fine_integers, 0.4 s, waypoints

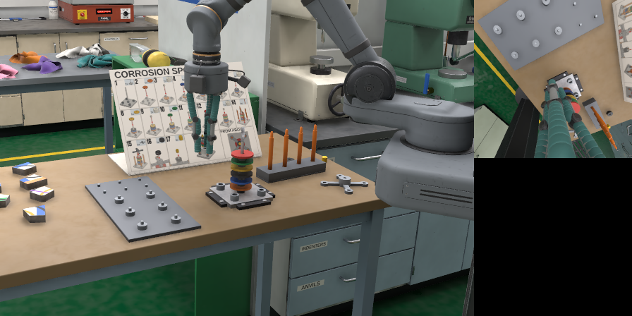R 579 26 950, 0 1 -100, 92 -40 0, 18. Camera -2 1298 1401, 35 -88 -32, -93 -37 3
57938,2565,95021,-26267,-17139,-86,1776

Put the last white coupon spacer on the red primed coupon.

52746,-5577,100892,-26214,-17104,8,1120
